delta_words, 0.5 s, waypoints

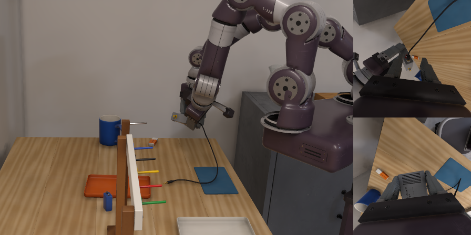R 86 520 1538, -4 100 4, 75 5 -66, 66. L 93 479 1416, -5 70 71, -56 56 -61, 47. Camera 652, 2 32 95, 100 -6 0

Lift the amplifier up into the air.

R up 1 tipaway 0 close 10 L down 1 away 1 tipaway 0
